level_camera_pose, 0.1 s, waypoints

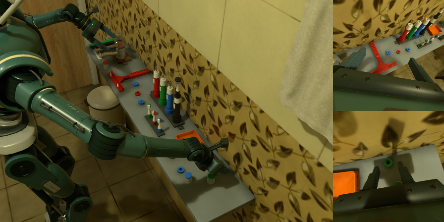R 201 955 755, 54 78 30, 47 1 -88, 47. L -259 778 1329, 76 64 -10, -13 1 -99, 110. Camera 1003, 0 67 74, 100 0 0
R550739439554578530547501412047 L435695582576564490487501401110

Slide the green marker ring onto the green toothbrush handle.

R552742440554578530547501412047 L435694582
